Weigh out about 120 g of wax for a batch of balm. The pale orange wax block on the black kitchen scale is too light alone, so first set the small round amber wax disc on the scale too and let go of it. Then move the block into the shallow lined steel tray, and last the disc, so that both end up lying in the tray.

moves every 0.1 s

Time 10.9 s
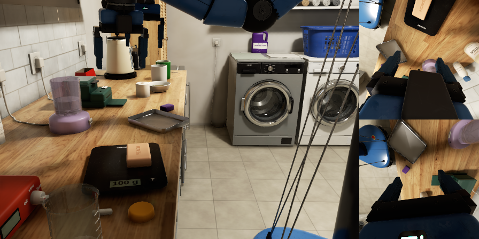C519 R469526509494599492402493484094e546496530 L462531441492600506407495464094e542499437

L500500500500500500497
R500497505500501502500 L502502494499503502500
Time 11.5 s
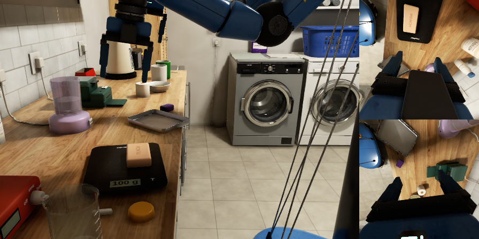C519 R468520521478597495403478491094e549501533 L465537428481598498402481489084e550506434

R499479536501507515500 L513518459488524509493
R498479537501507516500 L512519457486524509500
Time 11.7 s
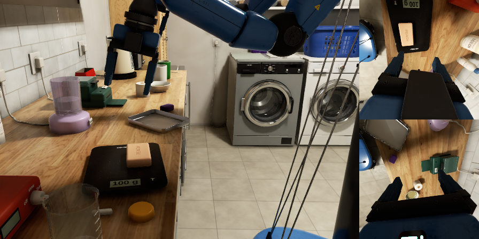C519 R468515529466594497406466497094e552504537 L468541419473596493404474510077e556512431

R498478538501508516500 L512519457485523509496
R498478537501508515500 L513519457484523508500
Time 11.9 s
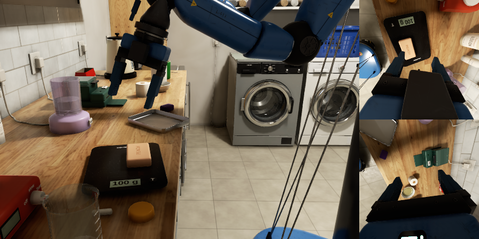C519 R467511535457590499410457501094e555507540 L470544412467594489408471525073e564517429

R498478536500507515500 L513518458483522507497
R499480534500506514500 L513518458483521506500
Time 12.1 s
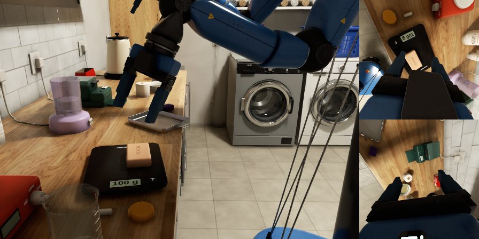C519 R467506543447585502415447506094e558509543 L473549402460590483415470544070e571520428

R499482530500505513500 L513518457482521506496
R499486523499504510500 L513518458480521505500
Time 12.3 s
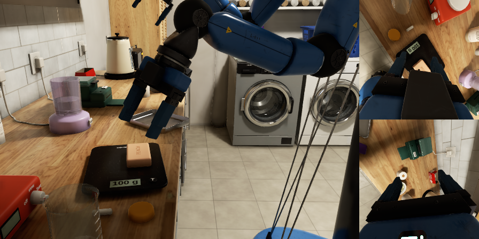C519 R467501552437578504423437510094e560511546 L477554390451584477428476565066e578523427

R499489517499503507500 L513517459480520504497
R499494510500502505500 L511515462482517504500
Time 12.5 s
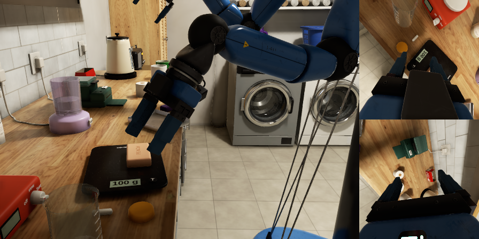C519 R466499555434575505426434512094e561512548 L480557381445579473439485578063e584525426

R500498504 L510514467483514503500
L508511474486511502500
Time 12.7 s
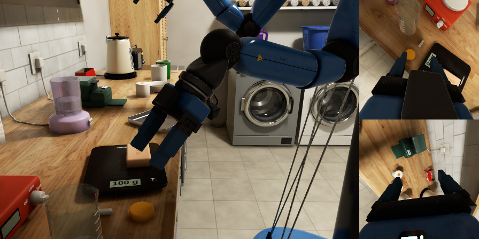C519 R466499555433574505427433512094e562512548 L482560374440574469448494585063e588526426

L506508481490508502500
L504505489493505501500
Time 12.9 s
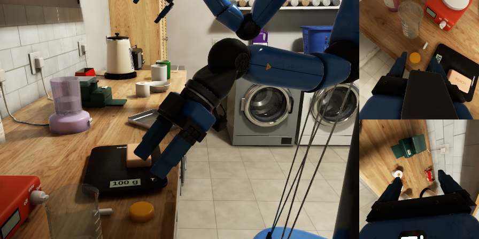C519 R466499555433574505427433512094e562512548 L483562370438571468453499588063e590527426

L502502496
hold
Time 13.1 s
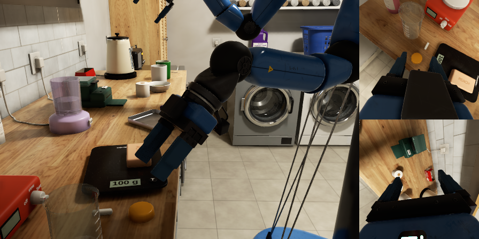C519 R466499555433574505427433512094e562512548 L483562370437571467454500589063e591527426

hold
R500500500 L500500500
R500505500e499505500 L500505500e500506500
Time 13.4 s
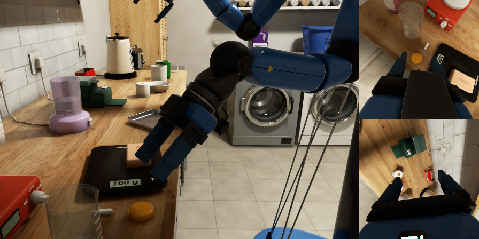C519 R466499555433574505427433512094e562512548 L483562370437571467454500589063e591527426

R500513500e499513500 L500513500e500514500
R500518500e499518500 L500517500e500519500
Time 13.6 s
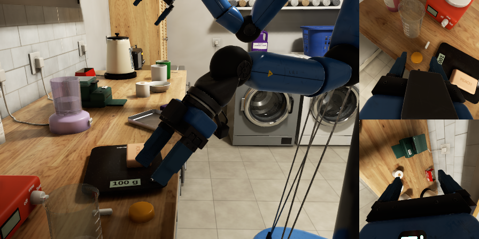C519 R466502555433574505427433512094e562515548 L483565370437571467454500589063e591530426

R500516500e499516500 L500516500e500517500
R500509500e499510500 L500510500e500510500
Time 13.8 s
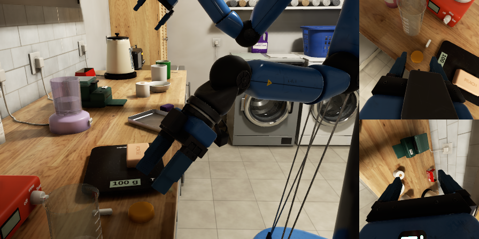C519 R466506555433574505427433512094e562519548 L483569370437571467454500589063e591534426

hold
hold
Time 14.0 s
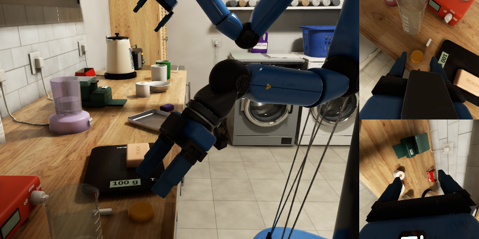C519 R466507555433574505427433512094e561520548 L483570370437571467454500589063e591535426

hold
hold
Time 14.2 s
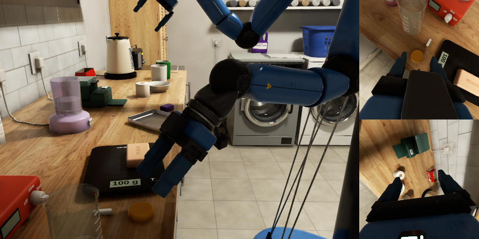C519 R466507555433574505427433512094e562520548 L483570370437571467453500589063e591534426

hold
L495504498
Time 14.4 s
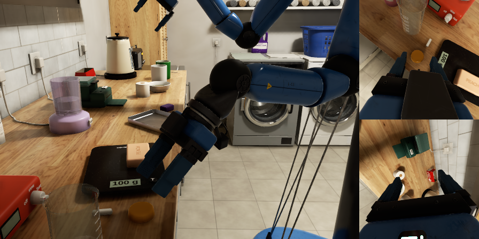C519 R466507555433574505427433512094e562520548 L483570370437571467453500589063e591534426

L490509495
L489512493
